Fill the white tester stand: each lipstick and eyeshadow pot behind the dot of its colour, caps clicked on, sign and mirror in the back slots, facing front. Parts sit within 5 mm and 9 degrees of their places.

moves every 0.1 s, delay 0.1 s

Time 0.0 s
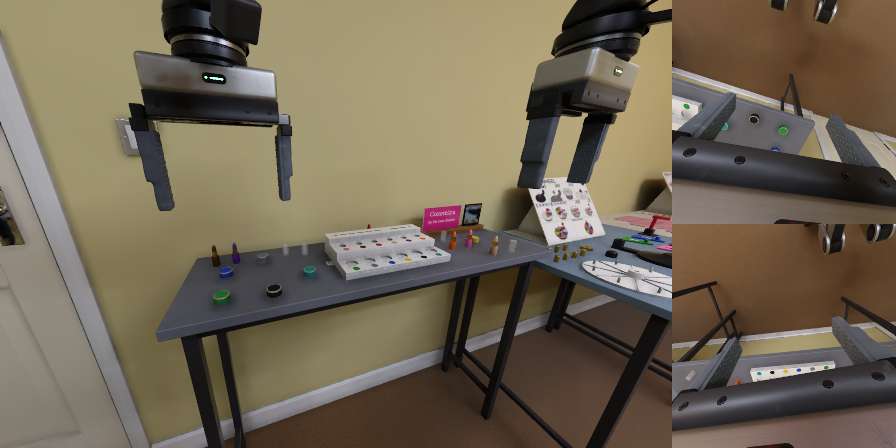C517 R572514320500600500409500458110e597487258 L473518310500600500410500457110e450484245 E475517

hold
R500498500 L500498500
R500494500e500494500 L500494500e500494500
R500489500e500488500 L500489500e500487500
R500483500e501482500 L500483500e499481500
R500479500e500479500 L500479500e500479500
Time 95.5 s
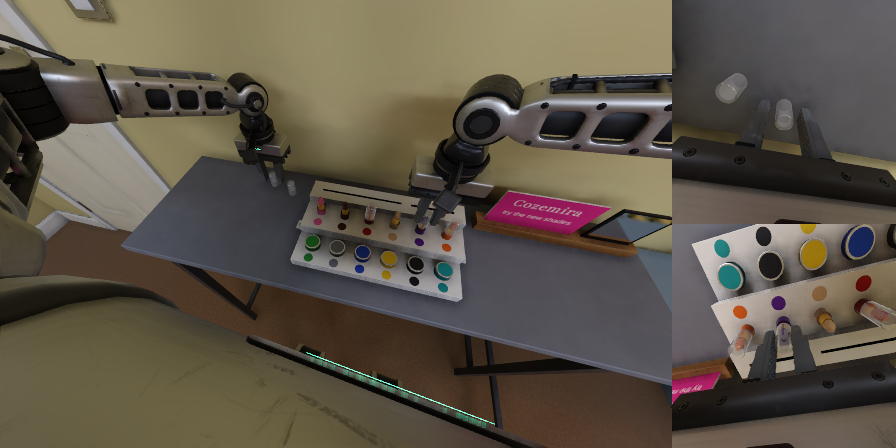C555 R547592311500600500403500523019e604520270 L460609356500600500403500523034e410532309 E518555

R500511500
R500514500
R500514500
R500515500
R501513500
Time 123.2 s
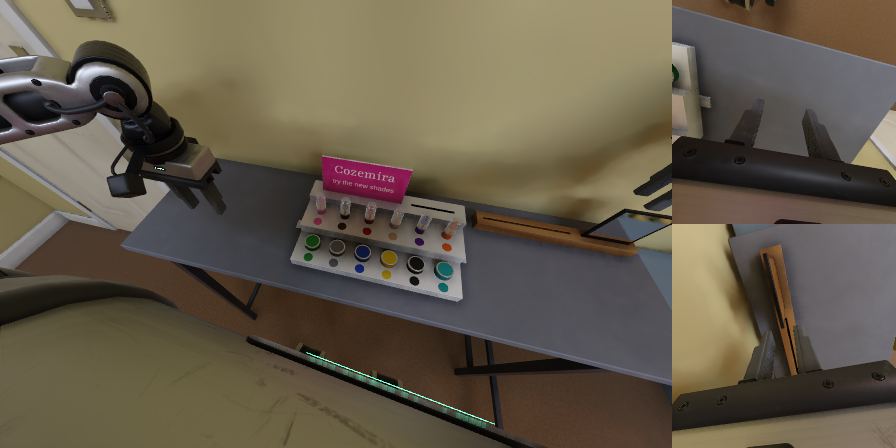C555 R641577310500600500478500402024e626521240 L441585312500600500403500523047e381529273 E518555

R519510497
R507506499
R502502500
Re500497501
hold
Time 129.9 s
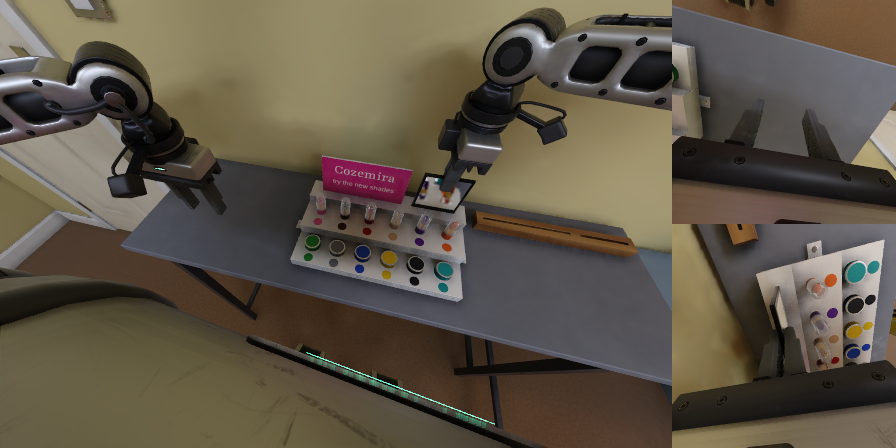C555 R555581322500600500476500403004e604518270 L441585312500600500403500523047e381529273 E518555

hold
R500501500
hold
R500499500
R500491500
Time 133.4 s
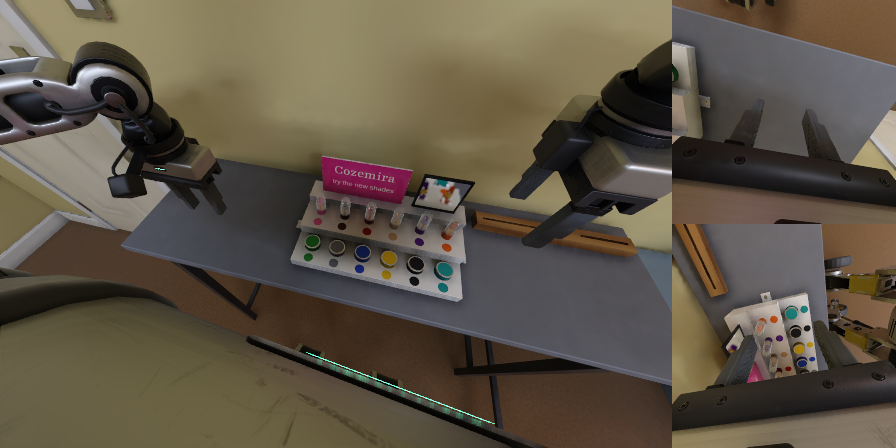C555 R565562290500600500476500403070e621510245 L441585312500600500403500523047e381529273 E518555

done
